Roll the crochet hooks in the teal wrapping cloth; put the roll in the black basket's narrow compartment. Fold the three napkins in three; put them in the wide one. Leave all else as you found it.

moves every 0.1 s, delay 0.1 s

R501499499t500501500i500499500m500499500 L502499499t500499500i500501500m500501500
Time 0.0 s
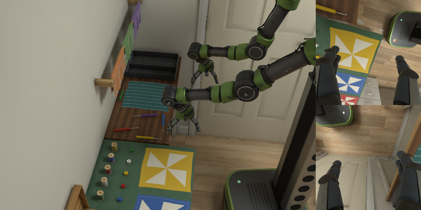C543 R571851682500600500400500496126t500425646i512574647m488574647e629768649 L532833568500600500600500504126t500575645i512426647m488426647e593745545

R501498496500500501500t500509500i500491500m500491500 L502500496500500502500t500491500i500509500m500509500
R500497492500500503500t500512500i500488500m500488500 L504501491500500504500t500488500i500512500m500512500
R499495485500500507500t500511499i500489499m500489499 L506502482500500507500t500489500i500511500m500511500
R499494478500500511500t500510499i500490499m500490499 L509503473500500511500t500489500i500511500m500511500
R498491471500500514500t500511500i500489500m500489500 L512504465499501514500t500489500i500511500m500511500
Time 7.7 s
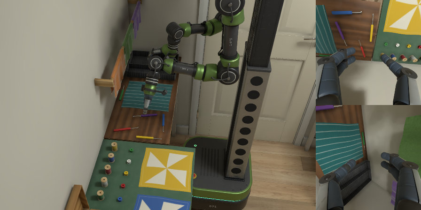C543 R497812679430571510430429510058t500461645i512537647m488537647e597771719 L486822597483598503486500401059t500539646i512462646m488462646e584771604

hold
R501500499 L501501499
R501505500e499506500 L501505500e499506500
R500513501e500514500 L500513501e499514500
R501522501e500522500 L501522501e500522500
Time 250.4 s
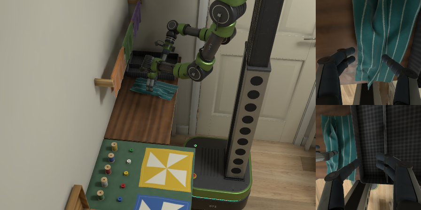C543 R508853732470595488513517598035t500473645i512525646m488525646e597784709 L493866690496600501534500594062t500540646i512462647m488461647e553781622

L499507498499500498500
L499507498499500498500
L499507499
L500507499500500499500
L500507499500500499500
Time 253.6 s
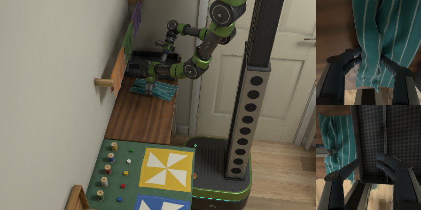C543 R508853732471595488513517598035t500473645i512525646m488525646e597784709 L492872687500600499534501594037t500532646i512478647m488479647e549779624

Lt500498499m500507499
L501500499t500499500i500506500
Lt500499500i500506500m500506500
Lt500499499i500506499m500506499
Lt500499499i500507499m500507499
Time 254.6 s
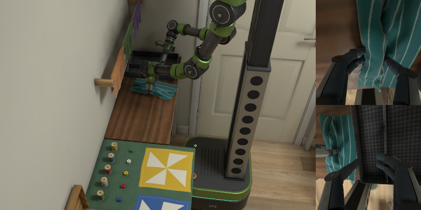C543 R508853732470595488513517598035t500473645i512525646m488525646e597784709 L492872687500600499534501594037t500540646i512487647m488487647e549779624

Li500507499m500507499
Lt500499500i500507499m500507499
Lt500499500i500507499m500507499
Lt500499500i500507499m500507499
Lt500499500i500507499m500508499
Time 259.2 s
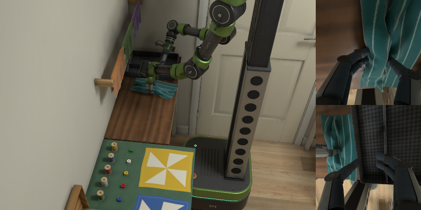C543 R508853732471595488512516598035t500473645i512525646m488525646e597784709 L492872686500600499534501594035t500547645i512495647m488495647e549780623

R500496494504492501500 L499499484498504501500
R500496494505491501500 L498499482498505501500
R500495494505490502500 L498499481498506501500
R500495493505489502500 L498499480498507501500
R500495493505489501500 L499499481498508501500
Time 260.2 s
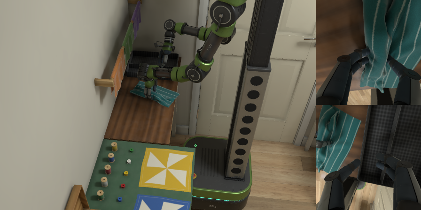C543 R508850728470595492484503599035t500473645i512525646m488525646e598784710 L490871673497600495550506586035t500547645i512495647m488495648e551781619

R500495493505489501500 L500500492499509501500
R500495493505489501500 L501500494499509501500
R501495494505489501500 L501500495500509501500
R500495494505490502500 L501500496500509500500
R500495494505490502500 L501500496500509500500
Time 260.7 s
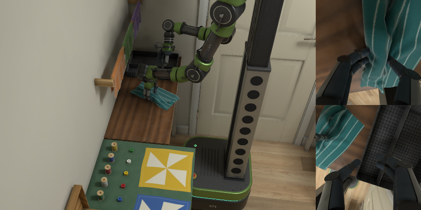C543 R507848725469595494468495595035t500473645i512525646m488525646e598784711 L490871670495600495560507580035t500547645i512495647m488495648e550781619

R501496493505489502500 L501500496499509500500
R502497492505489501500 L501500496499509501500
R503498492505489501500 L501500496499509501500
R504498492506490502500 L501500497500509501500m500506497
R505498492506490502500 L501500497500509500500
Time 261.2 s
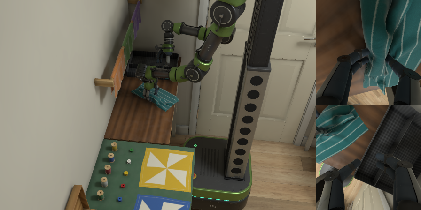C543 R508847723468595497455488588035t500473645i512525646m488525646e599784711 L490871669494600495570508571034t500546645i512495647m488495647e549780619

R505499491506490502500 L502500496500509500500
R505499491506490502500 L501500496499509500500
R505500491506490502500 L501500496499509500500
R505499491506490502500 L501500496499509500500
R505499491506490502500 L502500496500509500500
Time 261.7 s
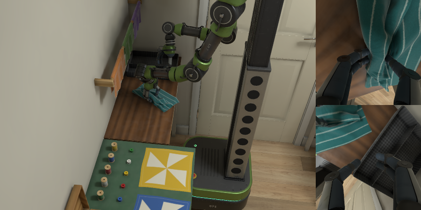C543 R509847719466594500443479580035t500473645i512525646m488525646e602784711 L490871668494600495578508562034t500546645i512495647m488496647e548780620

R505499491505490502500 L502500496500508501500
R504499493504493501500 L501500497500506501500
hold
R502500498
R501500499500499500500
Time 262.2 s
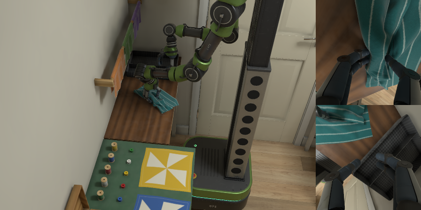C543 R510846717464593502436474572035t500473645i512525646m488525646e604784711 L490871667493600496583508554034t500546645i512495647m488496647e548780620

hold
hold
hold
hold
hold
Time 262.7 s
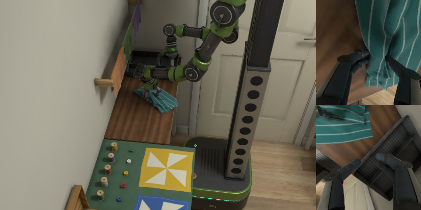C543 R510846717464593502435474572035t500473645i512525646m488525646e604784711 L490871667493600496584508554034t500546645i512495647m488496647e548780620

hold
hold
hold
hold
hold
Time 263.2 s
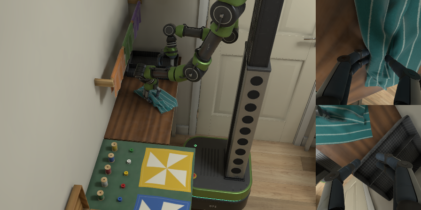C543 R510846717464593502435474572035t500473645i512525646m488525646e604784711 L490871667493600496584508554034t500546645i512495647m488496647e548780620

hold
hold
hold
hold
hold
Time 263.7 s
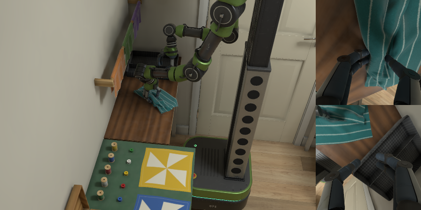C543 R510846717464593502435474572035t500473645i512525646m488525646e604784711 L490871667493600496584508554034t500546645i512495647m488496647e548780620

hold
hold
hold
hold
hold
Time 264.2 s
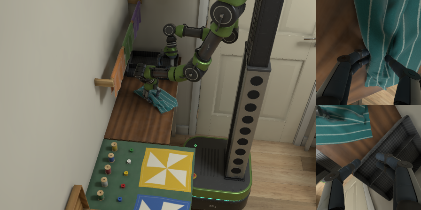C543 R510846717464593502435474572035t500473645i512525646m488525646e604784711 L490871667493600496584508554034t500546645i512495647m488496647e548780620

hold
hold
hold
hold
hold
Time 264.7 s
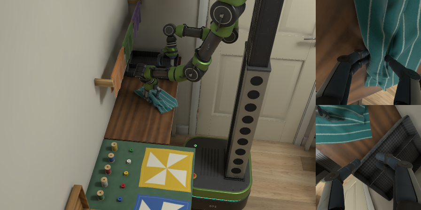C543 R510846717464593502435474572035t500473645i512525646m488525646e604784711 L490871667493600496584508554034t500546645i512495647m488496647e548780620

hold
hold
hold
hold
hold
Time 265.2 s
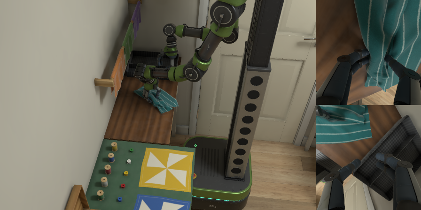C543 R510846717464593502435474572035t500473645i512525646m488525646e604784711 L490871667493600496584508554034t500546645i512495647m488496647e548780620

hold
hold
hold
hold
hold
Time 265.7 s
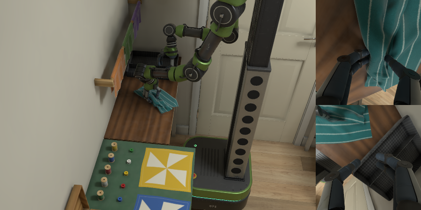C543 R510846717464593502435474572035t500473645i512525646m488525646e604784711 L490871667493600496584508554034t500546645i512495647m488496647e548780620

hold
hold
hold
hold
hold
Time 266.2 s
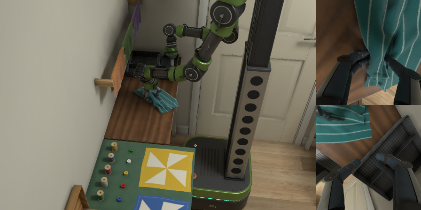C543 R510846717464593502435474572035t500473645i512525646m488525646e604784711 L490871667493600496584508554034t500546645i512495647m488496647e548780620

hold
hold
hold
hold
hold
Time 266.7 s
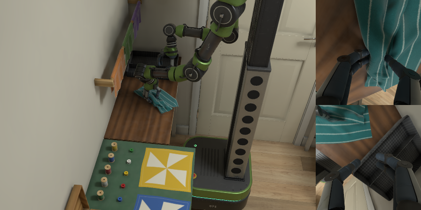C543 R510846717464593502435474572035t500473645i512525646m488525646e604784711 L490871667493600496584508554034t500546645i512495647m488496647e548780620

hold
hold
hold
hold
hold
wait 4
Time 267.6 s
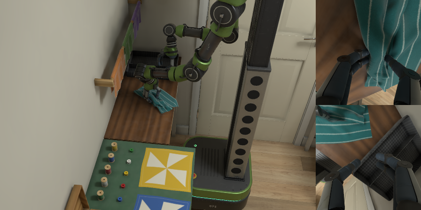C543 R510846717464593502435474572035t500473645i512525646m488525646e604784711 L490871667493600496584508554034t500546645i512495647m488496647e548780620

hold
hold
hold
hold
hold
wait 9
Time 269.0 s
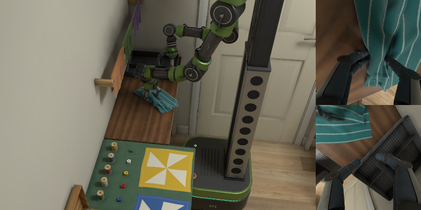C543 R510846717464593502435474572035t500473645i512525646m488525646e604784711 L490871667493600496584508554034t500546645i512495647m488496647e548780620

R503500497502497501500 L501500498499503500500
R504500494504494501500 L501499497499505500500
R505500492505491502500 L502499497499507500500
R505500491506490502500 L502499497499508501500
R505499491506490502500 L502500498500509501500
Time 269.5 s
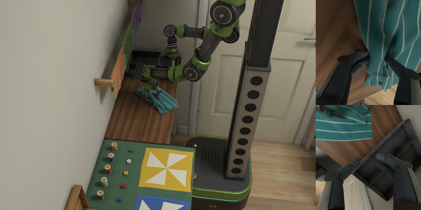C543 R512847715462593503430469565035t500473645i512525646m488525646e606783712 L490871666493600496587508549034t500546645i512495647m488496647e548780620

R505499491506490502500 L502500498500509501500
R506499491506490502500 L503500499500509500500
R507500490506490502500 L503500499500509500500
R508501491506490502500 L504500500500509500500
R509501491506490503500 L504500500500509500500
